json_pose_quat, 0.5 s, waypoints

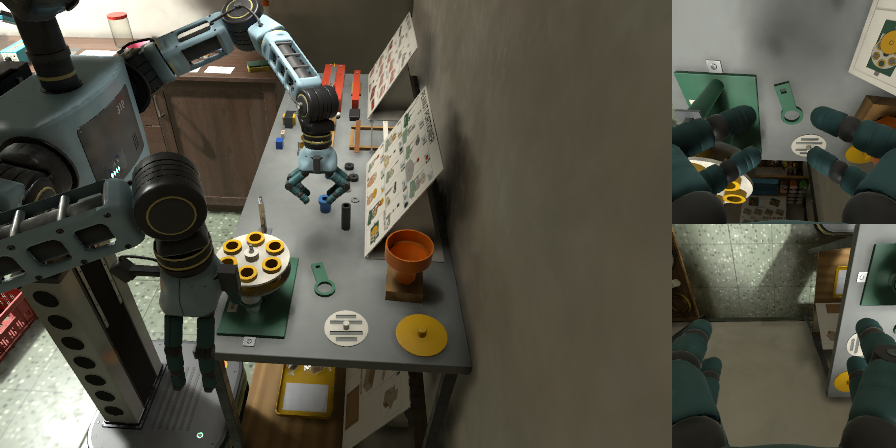R 404 -400 1147, 0 0 -100, 0 100 0, 112, tips 19 -66 131, 19 66 131, -19 66 131, -19 -66 131. L 500 61 1017, 1 -19 -98, 100 4 0, 36, tips 19 26 110, 19 -27 111, -19 -26 111, -19 26 111. Base. Camera 588 -749 1631, -5 77 -64, 100 6 0
{"right": {"position": [0.404, -0.400, 1.147], "rotation": [0.000, 0.001, 1.000, 0.001], "gripper": 0.112, "thumb": [0.019, -0.066, 0.131], "index": [0.019, 0.066, 0.131], "middle": [-0.019, 0.066, 0.131], "ring": [-0.019, -0.066, 0.131]}, "left": {"position": [0.500, 0.061, 1.017], "rotation": [0.068, 0.689, 0.719, -0.067], "gripper": 0.036, "thumb": [0.019, 0.026, 0.110], "index": [0.019, -0.027, 0.111], "middle": [-0.019, -0.026, 0.111], "ring": [-0.019, 0.026, 0.111]}, "base": [0.000, 0.000, 0.000]}

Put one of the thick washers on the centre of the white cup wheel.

{"right": {"position": [0.404, -0.401, 1.147], "rotation": [0.000, 0.001, 1.000, 0.000]}, "left": {"position": [0.539, 0.193, 0.972], "rotation": [0.015, 0.890, 0.455, -0.034], "gripper": 0.031, "thumb": [0.019, 0.024, 0.109], "index": [0.019, -0.024, 0.110], "middle": [-0.019, -0.023, 0.109], "ring": [-0.019, 0.023, 0.109]}}
